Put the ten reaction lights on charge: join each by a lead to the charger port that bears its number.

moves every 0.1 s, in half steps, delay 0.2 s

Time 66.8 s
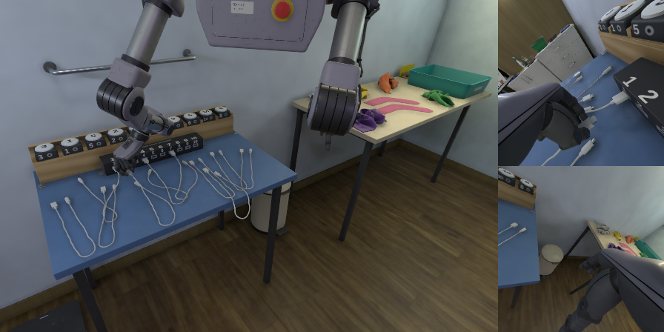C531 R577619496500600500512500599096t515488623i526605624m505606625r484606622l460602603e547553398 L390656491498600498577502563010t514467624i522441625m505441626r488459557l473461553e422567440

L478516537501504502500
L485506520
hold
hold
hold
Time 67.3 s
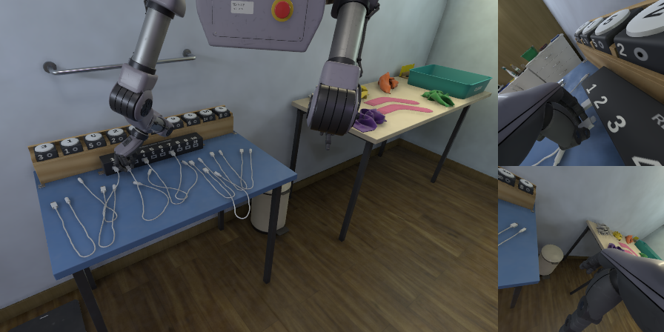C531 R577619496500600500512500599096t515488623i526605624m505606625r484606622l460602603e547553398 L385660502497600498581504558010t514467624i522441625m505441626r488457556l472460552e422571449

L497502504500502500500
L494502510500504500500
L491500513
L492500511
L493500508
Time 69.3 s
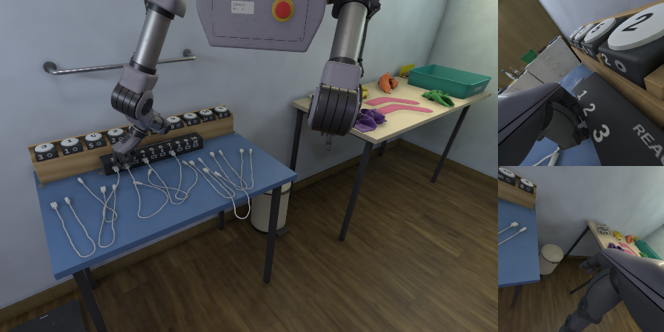C531 R577619495500600500512500599096t515488623i526605624m505606625r484606622l460602603e547553398 L382660506497600496582504557010t513467624i522441625m505441626r488457556l472459551e421572454

Lt505471487i499515494m500515492
L496498515t502490497i500505498m500505498
L497498508t501500500i500499500m500501500
L501500502t501501500m500500499
L503500496t500501500m500500499
L503500496i500499500m500500499
L502496495t500503500i500498500m500498500
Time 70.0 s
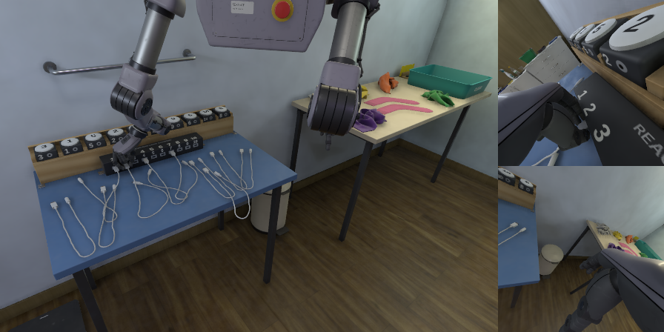C531 R577619495500600500512500599096t515488623i526605624m505606625r484606622l460602603e546553398 L382660506497600498582504557015t513469624i522439625m505439626r488457556l472459551e421571452

L505476487t501505500i501494500m500494500r500501503l500501502
L503454474m500494500r500503506l500501504
L489454450499506498500t501502500i500497500m500497500r500503506l500501504
L475468425501510497500t501499500r500502506l500501505
L465486408501510497500i500501500r500500505l500501504
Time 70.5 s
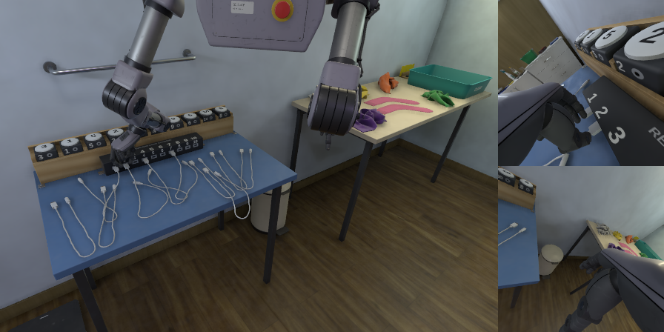C531 R577619496500600500512500599096t515488623i526605624m505606625r484606622l460602603e547553398 L382653500497600498583504556025t514474624i522433625m505433626r489459561l472460554e416566444

L463502409501510497500l500501504
L464516415503510496500r500500502l500501503
L464528422503508496500
L474536442501506497500
L487538469499506498500
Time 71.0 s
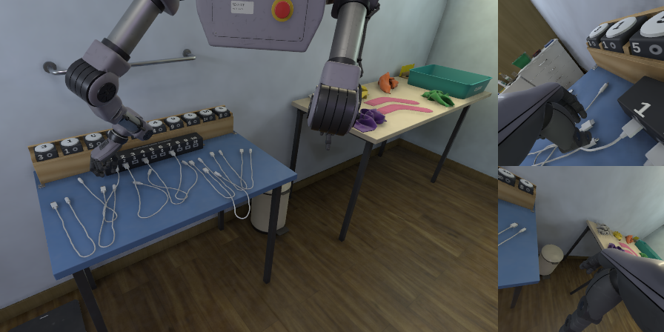C531 R577619495500600500512500599096t515488623i526605624m505606625r484606622l460602603e547553398 L372655475500600500588500547023t515472624i522434625m505434626r489460566l473462560e407552429

L496526487
hold
hold
hold
L498518501503500501500
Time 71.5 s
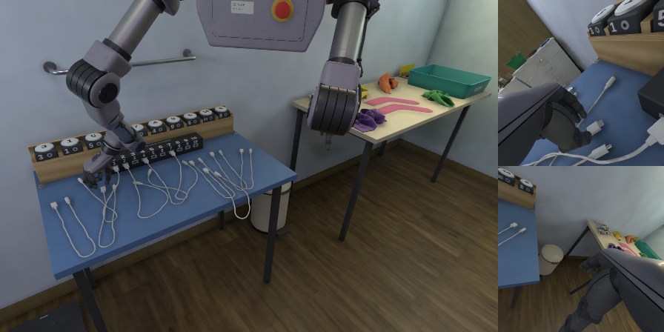C531 R577619495500600500512500599096t515488623i526605624m505606625r484606622l460602603e547553398 L371660473500600499589500545023t515472624i522434625m505434626r489460566l473462560e409553429

L498534501
L501534502
L501524502t500499500i500502500m500502500
L498514501t500495500i500505500m500506500
L500508500i500505500
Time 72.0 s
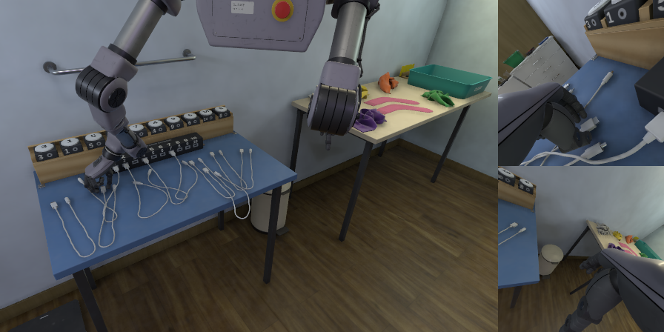C531 R577619495500600500512500599096t515488623i526605624m505606625r484606622l460602603e546553398 L370666473500600500589500545023t515472624i522434625m505434626r489460566l473462560e413558432

Li500505500m500505500
Lt500495500i499506500m500506500
Lt501500500i499506500m500501500
Lt501492498i500505498m500504498
Lt503477491i499511495m500510494r500500498l500500498
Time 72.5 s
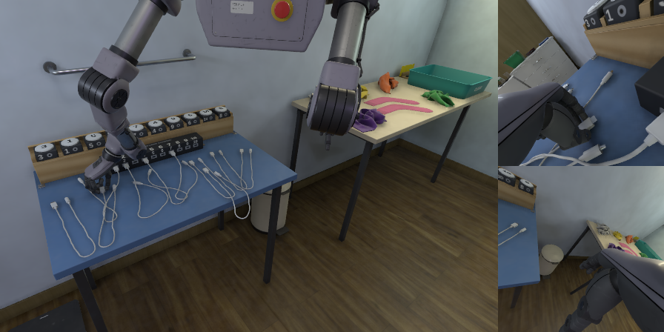C531 R577619495500600500512500599096t515488623i526605624m505606625r484606622l460602603e547553398 L370666473499600500589500545014t515469625i522440626m505441626r489460566l473462560e413558432

Lt504464483i499517492m500516491r500500497
Lt505462481i498519492m500517491l500500497
L502500499i498520492m500518491r500500497
L502480499r500500497l500500498
L505456502l500500498
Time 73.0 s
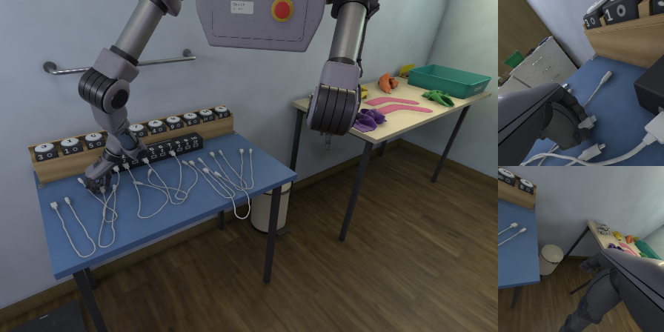C531 R577619495500600500512500599096t515488623i526605624m505606625r484606622l460602603e547553398 L370666473500600500589500545010t514466624i522440625m505441625r489460562l473462557e414558432

L519438517500498500500m500519490r500500497l500500498
L537436535498496501500
L560458555498494501500i498520491r500499497l500499498
L570484566498492501500
L578500573500492500500
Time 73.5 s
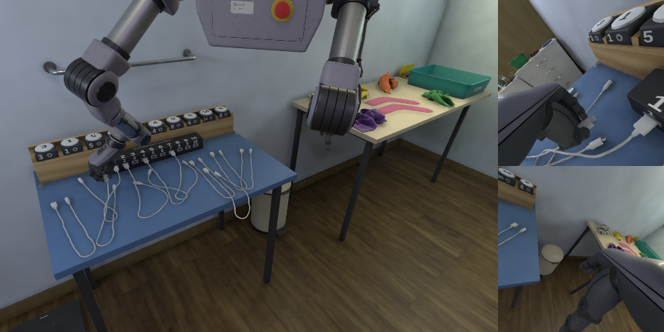C531 R577619495500600500512500599096t515488623i526605624m505606625r484606622l460602603e547553398 L377653479499600500588501548010t514466624i522440626m505441625r489460559l473462554e410554429

L579506575501492502500r500499499l500499498
L580508573499494503500
L579506571498494501500
L578506573498492501500r500499499l500499499
L573510573499492503500
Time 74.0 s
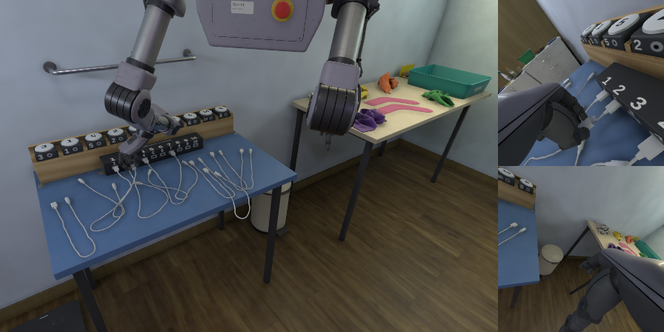C531 R577619495500600500512500599096t515488623i526605624m505606625r484606622l460602603e546553398 L400654500498600499584502554010t514466624i522440625m505441625r488458557l472460552e429570439

L562520572499494503500
L544528568500494500500
L512524557500496500500
L488518544
L482508522500498500500
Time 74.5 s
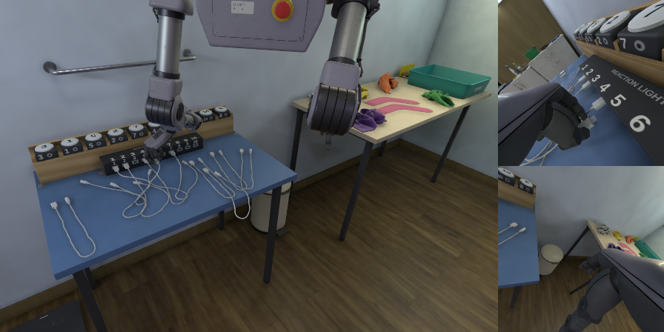C531 R577619496500600500512500599096t515488623i526605624m505606625r484606622l460602603e546553398 L411659516497600498581504558010t514466624i522440625m505441625r488457556l472460551e444579458

hold
hold
hold
hold
hold
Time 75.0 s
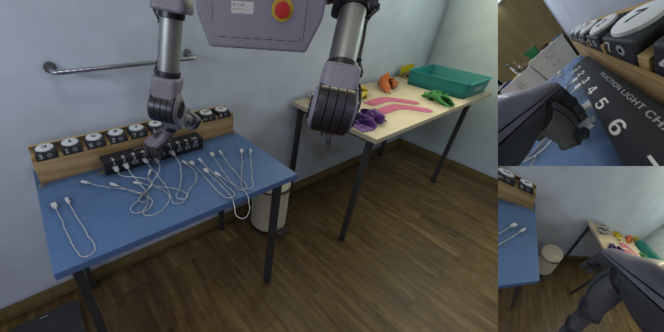C531 R577619495500600500512500599096t515488623i526605624m505606625r484606622l460602603e547553398 L409660519497600498581504559010t514466624i522440625m505441625r488457556l472460551e442579461

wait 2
L501500502
L499502507500502500500
L495504513500504500500
L494502514
L493500512
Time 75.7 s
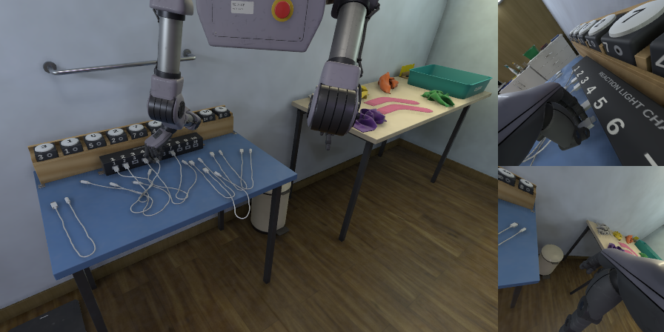C531 R577619495500600500512500599096t515488623i526605624m505606625r484606622l460602603e547553398 L409660520497600498582504558010t514466624i522440625m505441625r488457556l472460551e442579462

L494500510
L494500510
L494498512t507464482
L494498514
L493498517
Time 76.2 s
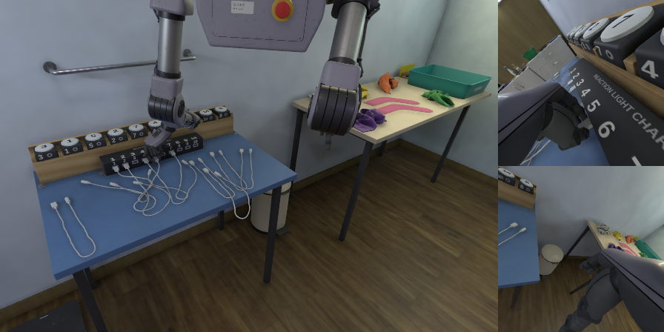C531 R577619495500600500512500599096t515488623i526605624m505606625r484606622l460602603e547553398 L408661522497600498582504557010t513466624i522441625m505440626r488457556l472460551e442579464

L492498520
L493496521
L493496521
L492496524t509465483m500520489
L491496527
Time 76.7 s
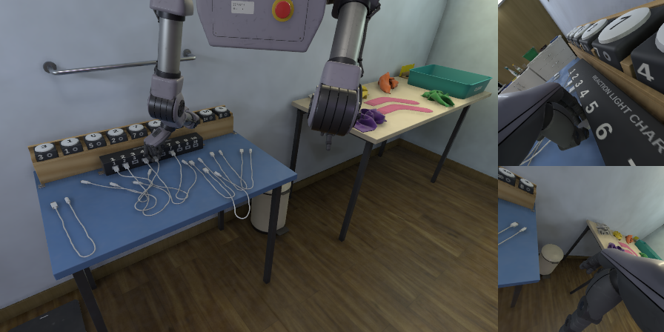C531 R577619495500600500512500599096t515488623i526605624m505606625r484606622l460602603e547553398 L407661522497600497582504558010t512466624i522441625m505440626r488457556l472460551e441579466

L491496527
L492496524t506464482m500519490
hold
hold
L494498516t506472488i499515494m500515492
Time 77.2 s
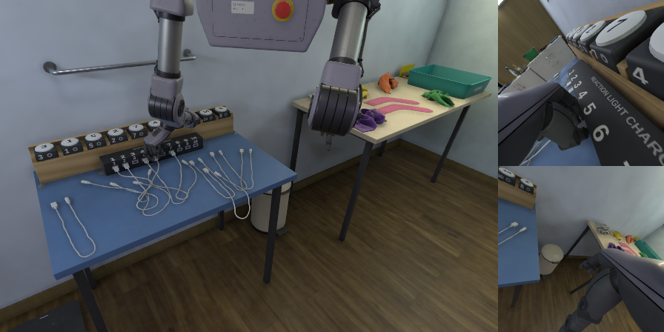C531 R577619495500600500512500599096t515488623i526605624m505606625r484606622l460602603e547553398 L407660523497600497581504558010t512466624i522440625m505440626r488457556l472460551e441579467

L498498510t502490497i500505498m500505498
L501500502t500501500i500499500m500500501
L501500497m500499500
L503500496t500501500
L502496495i500499500m500500499
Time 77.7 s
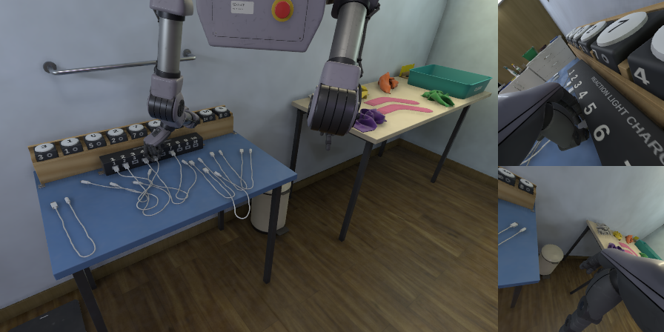C531 R577619495500600500512500599096t515488623i526605624m505606625r484606622l460602603e546553398 L407660523497600498582504557014t512468624i522439626m505438627r488457556l472460551e441579465

L501472484t500502500i500497500m500498500
L494448470t501505500i501495500m500495500r500501503l500501502
L469450444500498500500t502505500i500496500m500496500r500502506l501502505
L442468426t502502500i500498500m500498499r500503507l501503506
L423486415499496498500r500501506l500502505
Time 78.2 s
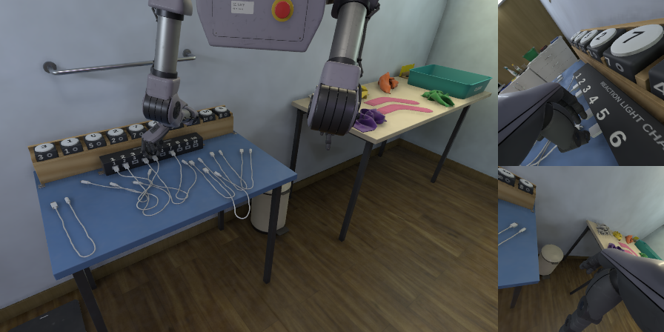C531 R577619496500600500512500599096t515488623i526605624m505606625r484606622l460602603e547553398 L405653517497600499582503558023t513472624i522434626m505434626r488459559l472461553e437577456

L422496418r500500504l500501504
L423500419502496499500r500500503
L423502419502496499500
L421502418499496498500
L420500417499496498500
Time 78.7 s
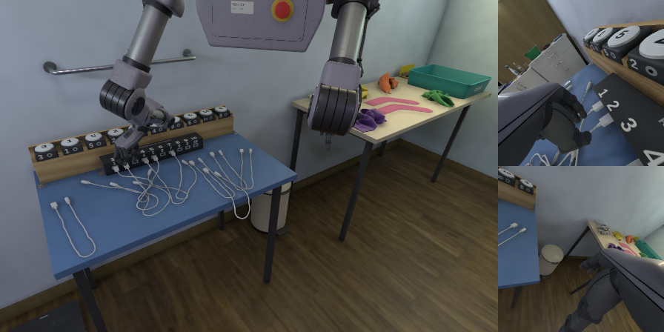C531 R577619495500600500512500599096t515488623i526605624m505606625r484606622l460602603e547553398 L385651495498600499580502561023t514472624i522434626m505434625r489460566l473463559e416564440

L420500417500496500500
L421502416500496500500
L420502417501496497500
L421500420501496497500
L421500418500496500500
